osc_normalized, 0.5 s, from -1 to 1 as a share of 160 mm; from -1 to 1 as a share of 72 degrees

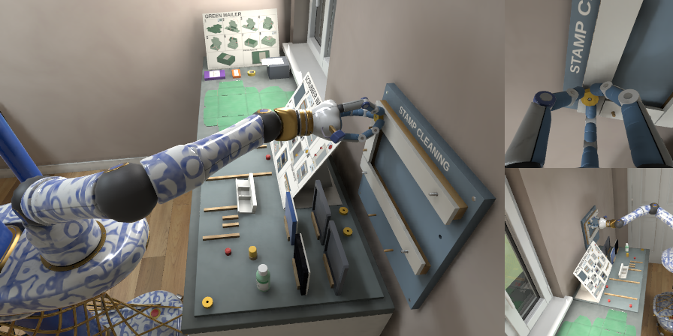R 822 62 398, 100 0 0, 0 30 -96, 18, tips 0 -15 145, 16 2 145, -15 13 146. Base. Camera 514 -516 801, 3 74 -67, 100 -8 -4

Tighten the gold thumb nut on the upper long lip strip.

[-0.001, 0.003, -0.002, 0.223, 0.003, 0.002, 0.82, 0.000, 0.000, 0.000, 0.000, 0.000, 0.000, -0.006, -0.014, -0.006, 0.000, 0.000, -0.002]
